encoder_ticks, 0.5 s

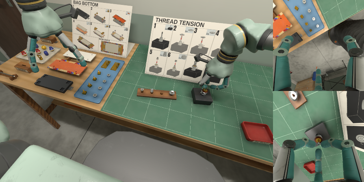R joints 103 25 -113 81 -101 90 -107, 571 -153 894, 0 0 -100, 67 -74 0, 17, tips 0 -17 132, 14 8 132, -14 8 131. L joints 126 71 -97 116 -121 139 -95, 360 379 1070, 0 0 -100, 0 -100 0, 142, tips 0 82 147, 71 -41 147, -71 -41 147. Torso joints 302. Base. Camera 98 26 1332, 60 20 -77, 32 -95 0
3225,2337,764,2971,893,3069,828,17,0,-17,132,14,8,132,-14,8,131,3478,2857,945,3369,675,3632,964,142,0,82,147,71,-41,147,-71,-41,147,302,0,0,2048

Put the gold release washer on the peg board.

3192,2337,760,2973,878,3038,849,17,0,-17,133,14,8,133,-14,9,132,3478,2857,945,3369,675,3632,964,142,0,82,147,71,-41,147,-71,-41,147,302,0,0,2048
